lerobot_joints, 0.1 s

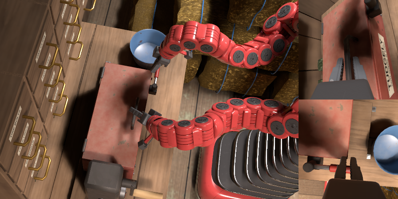R joints 9 12 -31 21 -57 -36 -3, 633 -26 205, 25 1 -97, 1 -100 0, 8. L joints 48 7 -30 24 -8 -37 -132, 670 181 226, 52 -53 -67, -79 0 -62, 19. Torso joints 880. Camera 634 821 1666, 0 -44 -90, -98 -17 9
{"right_j1.pos": 8.6, "right_j2.pos": 11.7, "right_j3.pos": -30.6, "right_j4.pos": 21.1, "right_j5.pos": -56.9, "right_j6.pos": -35.8, "right_j7.pos": -3.0, "right_grip.pos": 9, "left_j1.pos": 47.8, "left_j2.pos": 7.1, "left_j3.pos": -29.5, "left_j4.pos": 23.5, "left_j5.pos": -8.5, "left_j6.pos": -36.7, "left_j7.pos": -132.1, "left_grip.pos": 23, "t1.pos": 880.0}

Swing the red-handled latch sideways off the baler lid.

{"right_j1.pos": 2.9, "right_j2.pos": 10.9, "right_j3.pos": -30.1, "right_j4.pos": 24.1, "right_j5.pos": -57.9, "right_j6.pos": -35.2, "right_j7.pos": -6.9, "right_grip.pos": 50, "left_j1.pos": 47.9, "left_j2.pos": 7.6, "left_j3.pos": -29.4, "left_j4.pos": 23.2, "left_j5.pos": -7.8, "left_j6.pos": -36.6, "left_j7.pos": -130.8, "left_grip.pos": 0, "t1.pos": 880.9}
